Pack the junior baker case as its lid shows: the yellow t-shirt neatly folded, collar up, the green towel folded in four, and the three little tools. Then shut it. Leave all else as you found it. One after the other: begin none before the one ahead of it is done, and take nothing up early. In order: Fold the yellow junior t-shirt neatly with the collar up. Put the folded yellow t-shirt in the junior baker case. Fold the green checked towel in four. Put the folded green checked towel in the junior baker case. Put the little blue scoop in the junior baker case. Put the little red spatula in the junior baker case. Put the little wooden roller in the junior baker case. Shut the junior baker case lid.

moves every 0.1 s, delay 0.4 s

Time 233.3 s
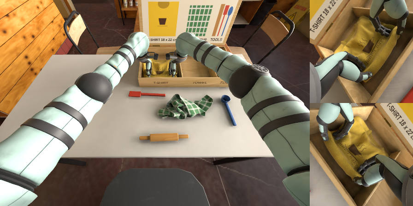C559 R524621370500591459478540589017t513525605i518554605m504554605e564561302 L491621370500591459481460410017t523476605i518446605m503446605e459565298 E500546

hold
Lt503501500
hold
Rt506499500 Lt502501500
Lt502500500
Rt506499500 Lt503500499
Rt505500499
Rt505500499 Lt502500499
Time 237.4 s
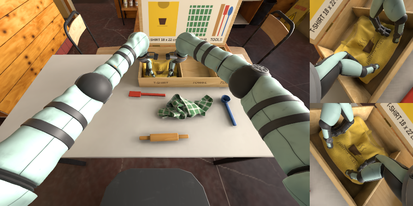C559 R524621370500591459478540589018t542524601i518554605m504554605e564561302 L491621370500591459481460410000t551476598i516466596m504465594e459565298 E500546

Rt502500500i500493499m500492497 Lt502499499
Rt502500500i500492498
Rt502500500i500492497m500492496 Lt501500499
Rt502500500i500492497m500493496 Lt502500499
Rt502500499i499492496m500493495
Rt502500499i499492496m500493495
Rt502501499i499493496m501493495 Lt501500499
Rt502500499i500495496 Lt501500499
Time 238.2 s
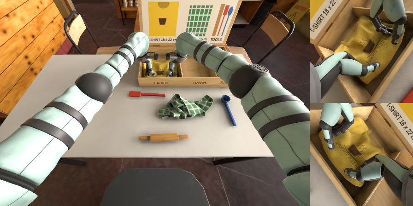C559 R524621370500591459478540589010t546523600i518546603m504546602e564561302 L491621370500591459481460410000t554475597i516466596m504465594e459565298 E500546

Lt502500499
Rt502500499
Ri500499500
Lt501499499
Rt502500500 Lt501499499
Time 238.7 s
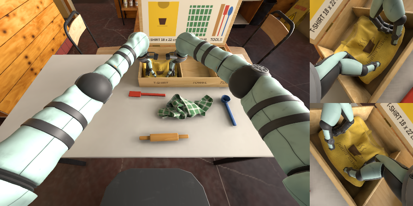C559 R524621370500591459478540589000t549524599i517535597m504536595e564561302 L491621370500591459481460410000t556475596i516466596m504465594e459565298 E500546

R500495498 L499495496t501499499
R500490498502499500500t502501499 L498490496t502500499
R500485498503499500500 L498485497502500500500
R499481499503500500500t501501499 L498480497503500500500
R500476500503500500500t502500499 L498476497503500500500
R501472499504500500500e507485501 L498472498504500499500
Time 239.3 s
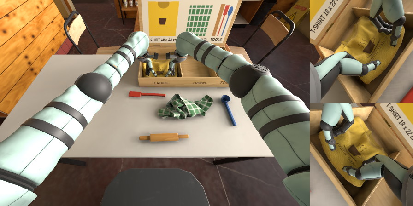C559 R524620370500591459478540589000t553524598i517533596m504535594e565561302 L491620370500591459481460410000t559474594i516466596m504465594e459565298 E500546

R501470499505500500500e510483500 L499470498505500499500
R502470498505500500500t502500499 L498470498505500500500
R503472498505500500500 L497473498505501500500e491495503
R503475498504500500500 L497476498504501500500
R501480498504500500500t501500499 L497480498503500500500
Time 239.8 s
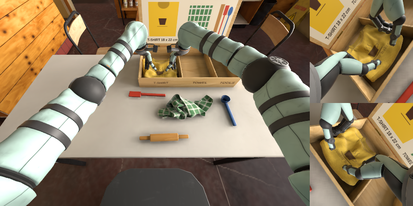C558 R525609371500594466478533592000t555525596i517533596m504535594e571555302 L490608370500594466481466408000t560475593i516466596m504465594e453568298 E500546

R501485498503500500500t501500499 L497485498503500500500
R501490498t502500499 L498490498
L499495498501500500500
R500498499
Rt501501499
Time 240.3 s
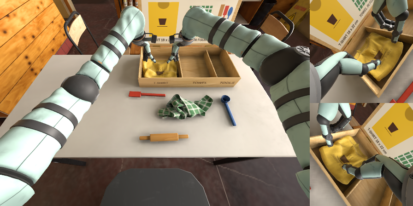C558 R526596371501597475478525594000t557525595i517533596m504535594e577548302 L489596371500596474480474405000t560475593i516466596m504465594e448568299 E500546

Rt501501499
R500498498501500500500
Rt501500500
L500498497
hold
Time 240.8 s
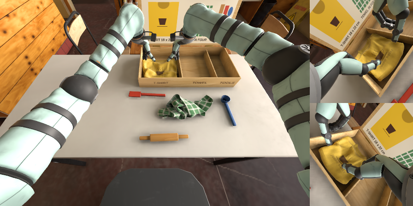C558 R526595371500597475478525594000t559525594i517533596m504535594e578547301 L488595371500597475480475405000t560475593i516466596m504465594e447568298 E500546

hold
hold
R503499493t478497509i502522509m498519510 L502498492t478504509i500476509m498481510
R507500486499500500500t453492511i501523509m499524511 L505499486500499500500t453507511i500475509m499476510
R511500482t457493508i500523506m500522508 L507500482499499500500i501478507m500479508
R514500478499501500500i499512502m501512503 L509500478i502490502m501489503
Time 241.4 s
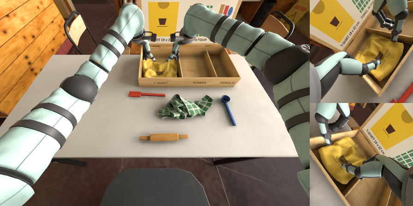C558 R526595371500597476478524595000t560525594i517533596m504535594e579547301 L489595370500597475480475405000t560475593i516466596m504465594e447568298 E500546

R517501473i499506501 L511501473499499500500
R520502468499501500500 L513502468t497501500i501499500
R523502464498502499500 L515502464498499501500
R525502461 L517502460e496511495
R526502459498502500500 L518503459498499500500e494508497
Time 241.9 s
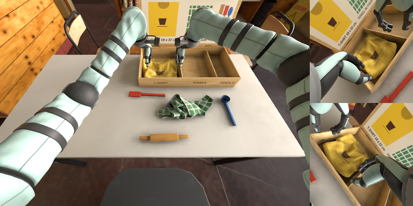C558 R531596364500597475478525594028t515518605i518558605m503559605e588547298 L492595363500597475481475405028t516481605i517441605m503441605e446574297 E500546

R526503459497502500500 L516503460
R524503463 L515502463498499500500
R521502467498501499500 L514502466497499501500
R517502472498501499500 L512502472498499501500
R514501476498501500500 L509501477499499500500e499498501
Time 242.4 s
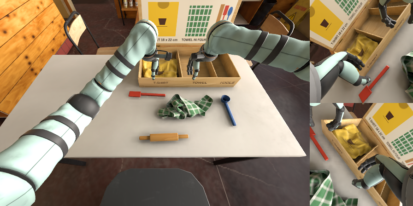C558 R544597344500597474481526595031t513518604i518561606m503561605e607544287 L501597344500596473483474405030t513482605i518440605m503440605e444582293 E500546

R511500481498501500500 L506500481e495493504
R508499486 L504500486498500500500
R504499492 L502499492
R501499497
hold
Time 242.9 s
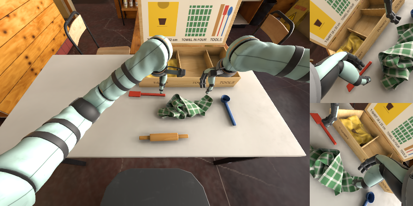C558 R555599328500596472484528595031t513518604i518561606m503561605e620541275 L509599328500596472485472405030t513482605i518440605m503440605e444585292 E500546

L499499499
hold
hold
hold
R498499500
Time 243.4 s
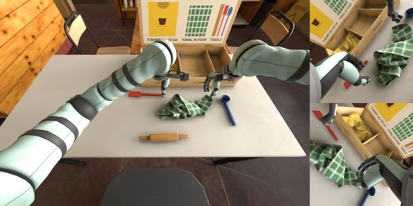C558 R558600324500596471484529594031t513518604i518561606m503561605e622540272 L510599324500595470485470406030t513482605i518440605m503440605e443583293 E500546

hold
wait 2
B496499500
B485497499
L499497497 B470495498
B457494498
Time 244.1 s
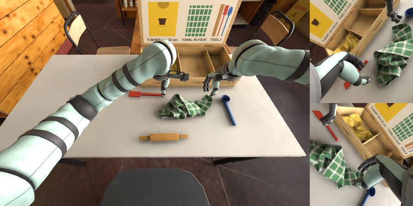C558 R557600324500596470484529594031t513518604i518561606m503561605e622541272 L510600324500595470485470406030t513482605i518440605m503440605e443583293 E500546

B449492497
B447491497
B452492497
B461494498
B474496499
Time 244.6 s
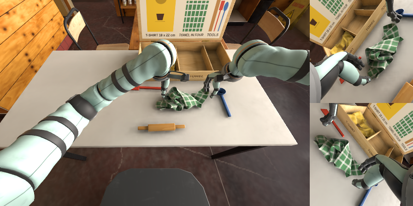C559 R558600323500596470484529594031t513518604i518561606m503561605e622540273 L510599323500595470485470406030t513482605i518440605m503440605e442582294 E500546

hold
hold
hold
hold
hold
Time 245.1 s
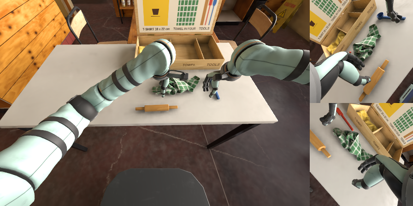C558 R557600326500596471484529594031t513518604i518561606m503561605e621541275 L510599325500595470485471406030t513482605i518440605m503440605e442583295 E500546

hold
hold
hold
hold
hold
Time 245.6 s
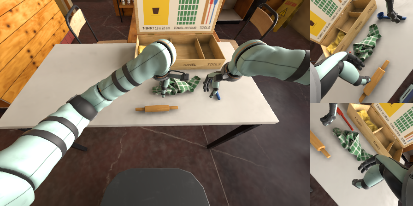C558 R557600324500596471484529594031t513518604i518561606m503561605e622541272 L510599324500595470485470406030t513482605i518440605m503440605e443583293 E500546

R497499499503500500500 L498498499501500500500
R495501501505499501500 L496498500502501500500
R494502503507499501500 L495499501503501499500
R493503504508499501500 L495500503504501499500
R490505504510498502500 L494499503505502500500
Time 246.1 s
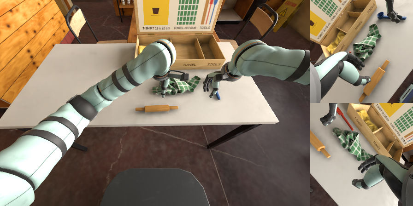C558 R557600324500596471484529594031t513518604i518561606m503561605e622541272 L510600324500595470485470406030t513482605i518440605m503440605e443583293 E500546

R489506505512498502500 L493499503506502500500
R488507505514497502500 L493500504506502499500
R487508507516497502500 L492500505507503499500
R486508508517497503500 L491501506508503499500
R485509507518497503500 L491500506508503499500
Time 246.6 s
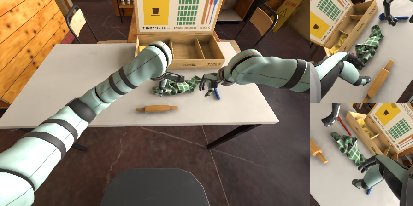C558 R553603327498599486481513597031t513518604i518561606m503561605e622544272 L508600326500597477483477404030t513482605i518440605m503440605e441585291 E500546

R485510507517497503500 L490500506507503499500
R486509507516497503500 L491500505507503500500e492508494
R488508506515498503500 L492500504507502500500
R489507505514498502500 L493500504506502499500
R491506505512498501500 L494500503505502499500
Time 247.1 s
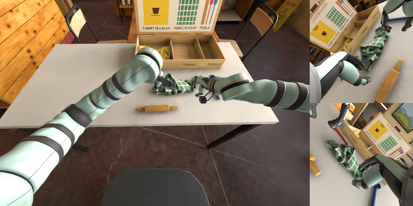C558 R546608333492598516475482595031t513518604i518561606m503561605e622554272 L503601330501600491477491403030t513482605i518440605m503440605e436590288 E500546

R492505504509499501500 L495499502504501500500
R493503503507499502500 L495500502503501500500
R495502502506499501500 L496500501503501499500
R497501500504499500500 L498499500
hold
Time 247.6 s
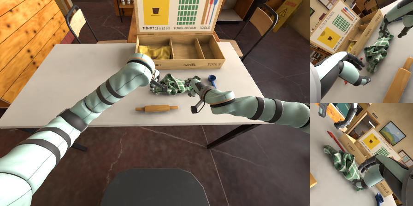C558 R540613337487591539473459587031t513518604i518561606m503561605e620567271 L500602333501600502473502404030t513482605i518440605m503440605e432593286 E500546

hold
R499501501
R498503503501500501500
R497505505502500501500e495505504
R496507507502501500500
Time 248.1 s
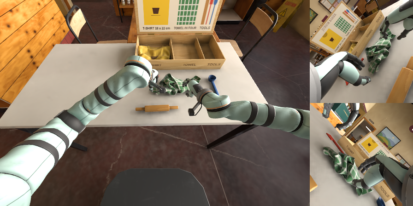C558 R538614338485588546472452583031t513518604i518561606m503561605e619572270 L499602334502600505472505404030t513482605i518440605m503440605e430593285 E500546

R495507510503501501500
R495507511503500501500
R496506510
R496504510
R496502508
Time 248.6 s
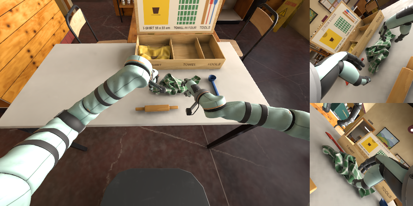C558 R537617342485586548473450582031t513518604i518561606m503561605e617575271 L499602334502600505472505404030t513482605i518440605m503440605e430593285 E500546

R497501505
R499499502
R499498500
hold
hold
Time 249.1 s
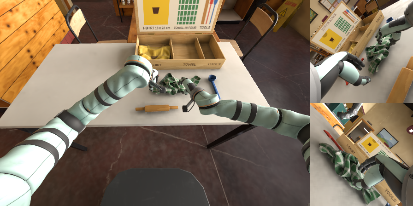C558 R535621347484585549474448581031t513518604i518561606m503561605e613578273 L499602334502600505472505404030t513482605i518440605m503440605e430593285 E500546

Rt500503500i500496500m500497500
Rt500505500i500494500m500495500
Ri500494500m500495500
Rt500504500i500494500m500495500
Rt500504500i500494500m500495500
Ri500494500m500495500
Rt500504500i500493500m500495500
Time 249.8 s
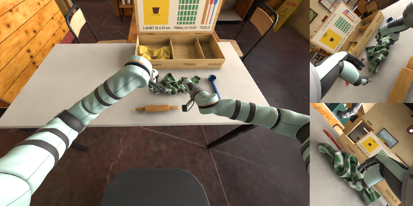C558 R535621348484585550474448581024t513521604i518557606m503557605e613579273 L499602334502600505472505404030t513482605i518440605m503440605e430593285 E500546

Rt500504500i500493500m500495500
Rt500504500i500493499m500495500
Rt500504500i500492498m500494500
Rt500505500m500494500
Rt500505500i500496499m500494500
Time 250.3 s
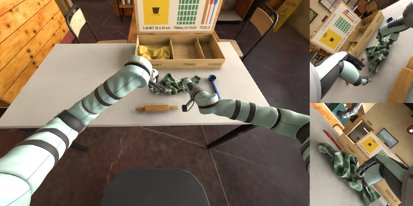C558 R535621348484585550474448581011t513526604i518548606m503550605e613579273 L499602334502600505472505404030t513482605i518440605m503440605e430593285 E500546

Rt500505500m500494499
Rt500506500
Rt500507500
Ri500498499m500499499
Rt500510497i499494498m501496499
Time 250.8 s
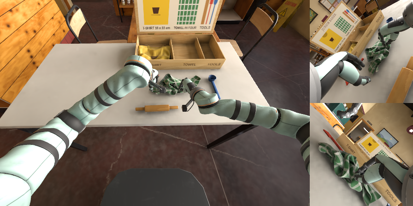C558 R535621348484585550474448581000t513531605i518541605m503542606e613579273 L499602334502600505472505404030t513482605i518440605m503440605e430593285 E500546

Rt501515494i498490496m501494497
Rt501520493i498488495m501492497
Rt501520493
hold
hold
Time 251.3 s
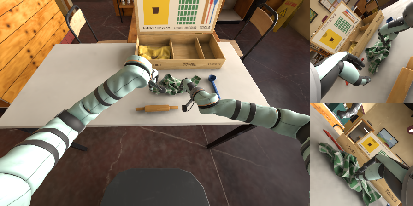C558 R535621348484585550474448581000t513532606i518540605m503540606e613579273 L499602334502600505472505404030t513482605i518440605m503440605e430593285 E500546

R501495499 L502499499501499500500t500497500i500501500m500501500
R502491499 L504499500502498500500t501492498i500504499m500503499
R503488500 L507500501503497500500t500498500i500501500m500501500
R504486500 L509502501503496499500t500493498i500504499m500503499
R506485500 L511504502504495499500t499502501i500500501m500501501
R509484501e507485500 L512506503505494499500t500498500i500502500m500501500
